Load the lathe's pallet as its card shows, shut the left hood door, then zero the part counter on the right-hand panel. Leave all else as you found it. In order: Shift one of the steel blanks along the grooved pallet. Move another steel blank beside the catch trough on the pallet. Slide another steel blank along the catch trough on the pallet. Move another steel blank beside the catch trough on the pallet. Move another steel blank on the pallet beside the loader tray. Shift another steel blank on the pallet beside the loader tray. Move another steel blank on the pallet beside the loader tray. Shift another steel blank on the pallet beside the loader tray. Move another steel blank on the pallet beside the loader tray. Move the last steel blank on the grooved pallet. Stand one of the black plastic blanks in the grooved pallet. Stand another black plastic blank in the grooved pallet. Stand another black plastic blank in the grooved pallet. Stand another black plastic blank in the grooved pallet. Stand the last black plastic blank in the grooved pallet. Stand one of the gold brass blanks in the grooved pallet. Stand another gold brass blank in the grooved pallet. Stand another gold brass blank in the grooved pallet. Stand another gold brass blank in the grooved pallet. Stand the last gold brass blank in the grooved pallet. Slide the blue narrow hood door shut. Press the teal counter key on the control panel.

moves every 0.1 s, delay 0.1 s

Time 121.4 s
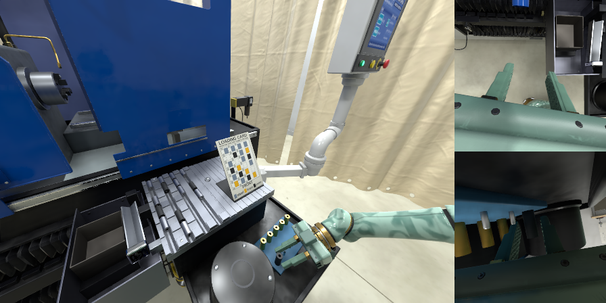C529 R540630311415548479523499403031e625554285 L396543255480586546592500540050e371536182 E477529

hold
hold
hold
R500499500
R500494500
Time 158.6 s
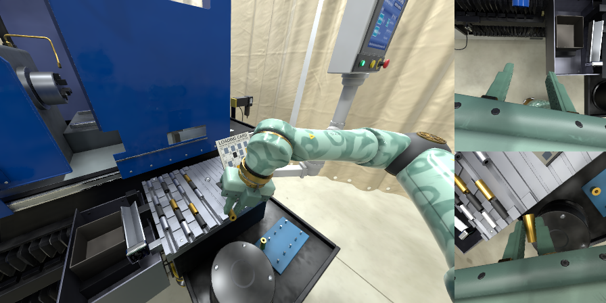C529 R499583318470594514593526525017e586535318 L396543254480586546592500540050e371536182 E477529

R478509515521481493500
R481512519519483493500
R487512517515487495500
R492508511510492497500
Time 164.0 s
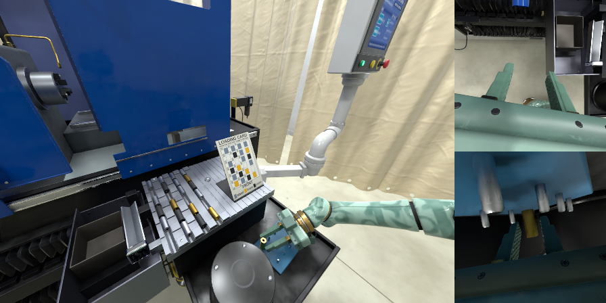C529 R530630323415548480523500403031e619560293 L396543255480586546592500540050e371536182 E477529

hold
hold
hold
R500499499
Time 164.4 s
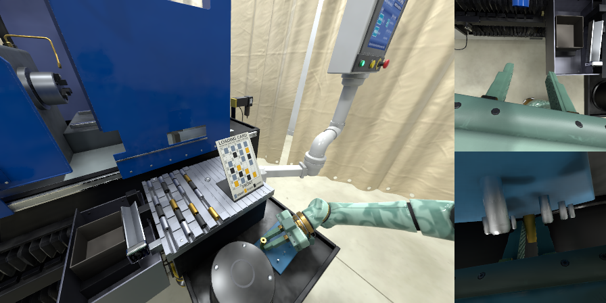C529 R530631323415549480523500403017e619560293 L396543255480586546592500540050e371536182 E477529

R500494499
R500488499
R500475499502498500500
R499463499505495499500
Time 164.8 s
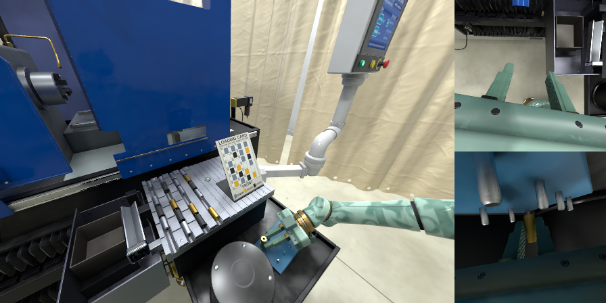C529 R530625323415549480524501403017e620558291 L396543255480587546592500540050e371536182 E477529

R499452498510491496500
R497446497514486494500
R494448494518483493500
R491454492520481492500
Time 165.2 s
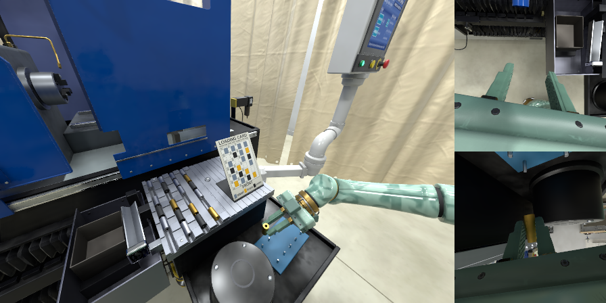C529 R529605322423560476541517411017e623551289 L396543255480586546592500540050e371536182 E477529

R489459489521480491500
R485464487522479491500
R480471487522480492500
R475477487522480492500e479492526
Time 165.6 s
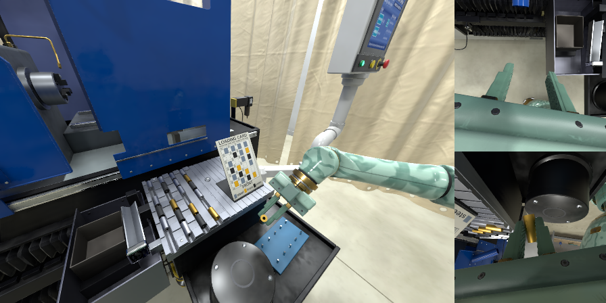C529 R523590317439576478567536435017e620548294 L396543255480586546592500540050e371536182 E477529

R468485487522480491500
R462492487522480491500
R458495487522480492500
R458496487522480492500
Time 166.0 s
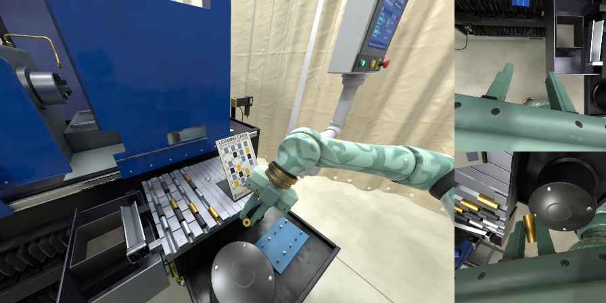C529 R505585311456589491588541476017e604544309 L396543254480587546592500540050e371536182 E477529

R458496487522480492500
R458495487522480492500
R457494488522480492500
R457495489522480492500
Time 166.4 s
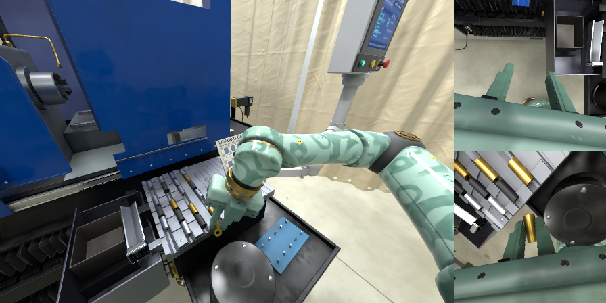C529 R489583307466594507594533511017e578536320 L396543254480587546592500540050e371536182 E477529

R457498492522480492500
R458503496522481492500
R461509503521481492500
R464513507519482493500
